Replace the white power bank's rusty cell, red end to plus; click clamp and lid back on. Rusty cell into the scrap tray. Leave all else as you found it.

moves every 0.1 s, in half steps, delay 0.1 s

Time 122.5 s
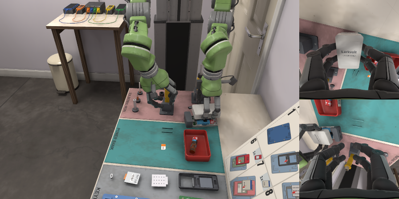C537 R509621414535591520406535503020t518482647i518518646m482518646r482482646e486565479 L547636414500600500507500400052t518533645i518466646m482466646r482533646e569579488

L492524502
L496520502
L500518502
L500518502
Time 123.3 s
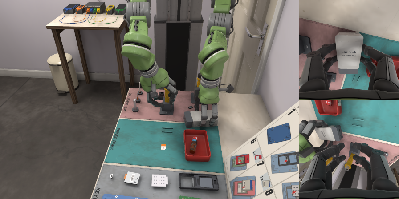C537 R509620415535591520406535503020t518482647i518518646m482518646r482482646e486565479 L546642414500600499506499400052t518533645i518466645m482466645r482533645e569580488

hold
hold
R492494500t500494500i500506500m500506500r500494500 L502520504t500479494i500531491m500531491r500470491
R484488501t500489500i500512500m500512500r500488500 L502514504t500501500i500501500m500501500r500500501
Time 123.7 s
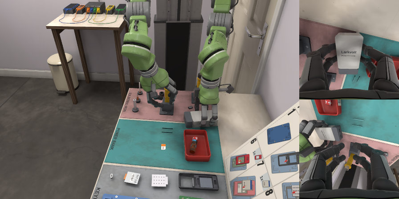C537 R508620415535591520406535503022t518481647i518518646m482519646r482482646e485564479 L546642414500600500506500400052t518533645i518465646m482465645r482533645e569580487

R482486501t500484500i500517500m500517500r500483500e492484502 L500508504i500500501m500500501r500501500e502508504
R482486503t500485500i500516500m500516500r500484500e492480502 L500504504t500502500i500499500m500499500r500501500e500510502
R482484505e492482502 L500496504t500501500r500501500e500508502
R482484507e496492500 L502486504t500502500i500499500m500499500r500502500e500496500
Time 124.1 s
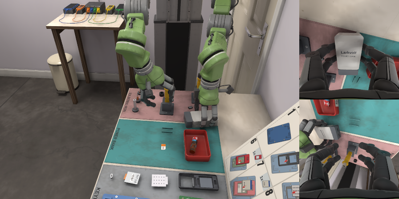C537 R504617414535591520406535503058t518463647i518536646m482537646r482464646e483561479 L546642413500600500506500400058t518536645i518462646m482462646r482536646e569582488

R482482509 L502472506t500509500i500493500m500493500r500509500
R482484509e492478498 L502456504t500512501i500488500m500488500r500512500e500494498
R484486507 L500436504492500502500t500509501i500491500m500491500r500510500
R486486505 L502420502484500505500r500505501
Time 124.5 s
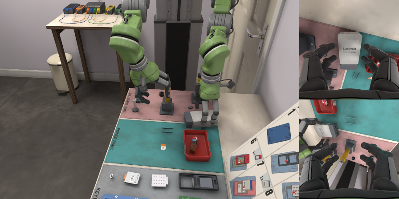C537 R500614415535591520406535503060t518462647i518538646m482538646r482462646e482558480 L546633414499600497507497400077t518547646i518453646m482453646r482546646e569581489

R490490503 L502414504476500509500i500499500
L504418506469500510500
L504436506474500509500m500500501
L502456504484500505500
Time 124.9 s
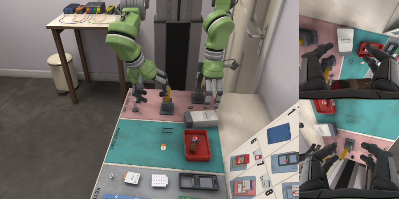C537 R499613415535591520406535503060t518462647i518538646m482538646r482462646e481557480 L546617414493597478507478403079t518547646i518453646m482452646r482547647e572583498

L500478502492500504500
L500490500
R500500502
hold
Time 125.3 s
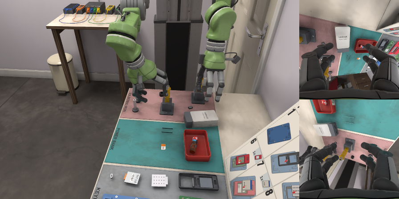C537 R499613415535591521406535503060t518462647i518538646m482538646r482462646e481557480 L546614414491596474508475404079t518547646i518453646m482453647r482547647e572583499

hold
hold
hold
hold
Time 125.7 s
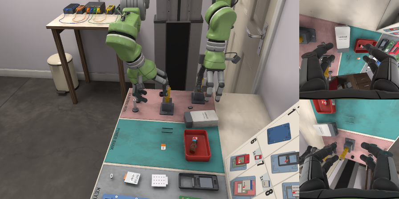C537 R499613416535591520406535503060t518462647i518538646m482538646r482462646e481557480 L546614414491596474508475404079t518547646i518453646m482453647r482547647e572583499

hold
hold
hold
hold
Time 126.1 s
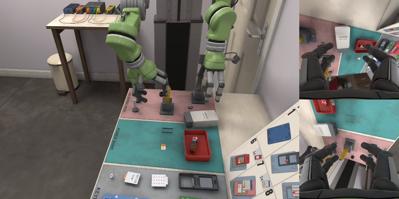C537 R499613415535591520406535503060t518462647i518538646m482538646r482462646e481557480 L546614414492596474508475404079t518547646i518453646m482453647r482547647e572583499

hold
hold
hold
hold
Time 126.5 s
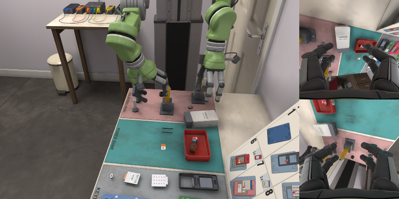C537 R499613415535591520406535503060t518462647i518538646m482538646r482462646e481557480 L546614414492596474508475404079t518547646i518453646m482453647r482547647e572583499

done
